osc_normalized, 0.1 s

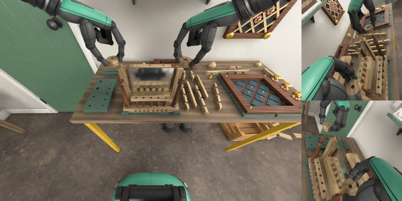R 463 -104 265, -1 12 -99, 70 71 8, 28, tips 15 25 124, 23 68 126, 6 67 125, -10 43 56, -22 42 50. L 465 114 267, -4 -11 -99, -58 82 -6, 27, tips 16 -24 124, 24 -66 125, 6 -67 125, -10 -43 56, -22 -42 51. Base. Head 0 38. Camera 181 0 422, 63 0 -78, 0 -100 0

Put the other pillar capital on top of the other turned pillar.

[-0.013, -0.007, -0.024, 0.000, 0.000, 0.000, 0.74, 0.000, 0.000, 0.000, 0.000, 0.000, 0.000, 0.000, 0.000, 0.000, 0.000, 0.000, 0.000, 0.000, 0.000, 0.000, -0.013, -0.007, -0.025, 0.000, 0.000, 0.000, 0.73, 0.000, 0.000, 0.000, 0.000, 0.000, 0.000, 0.000, 0.000, 0.000, 0.000, 0.000, 0.000, 0.000, 0.000, 0.000, 0.000, 0.000, 0.000, 0.000, 0.000]
